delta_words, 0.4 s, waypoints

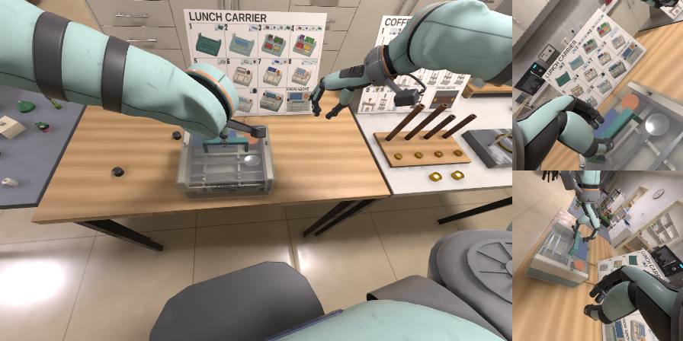R 172 296 331, 0 100 0, -90 0 44, 13, tips 12 26 104, 18 52 105, 3 52 105. L -51 345 294, -1 100 1, 5 1 -100, 27, tips 13 -19 104, 18 -59 105, 3 -59 105. Base. Camera 508, 5 86 50, 100 -6 0

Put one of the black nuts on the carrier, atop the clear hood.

R right 0 tipaway 0t500500500i500500500m500500500 L left 45 up 13 away 31 cw 11 open 14t500507500i500493500m501493500 B500500500
